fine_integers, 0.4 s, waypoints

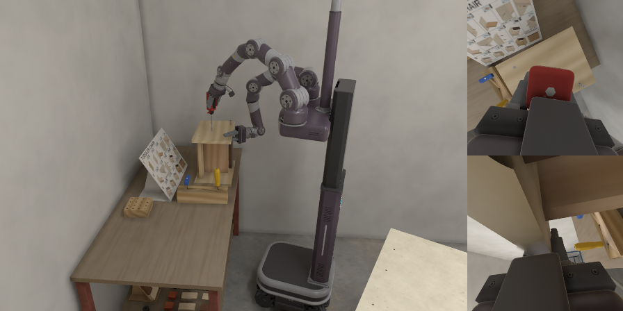R 472 -6 1047, 65 76 0, 0 0 -100, 22. L 568 -49 1221, 39 -14 -91, -37 -93 -2, 46. Base. Camera -223 1785 1908, 30 -84 -45, -94 -34 0
47218,-624,104652,-15012,5542,-5553,2234,56763,-4918,122138,29557,-5730,6427,4577,0,0,0

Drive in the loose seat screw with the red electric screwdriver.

47145,-633,104861,-15113,5493,-5635,24,56733,-4846,121429,29510,-5937,6374,3580,-1,19,-1
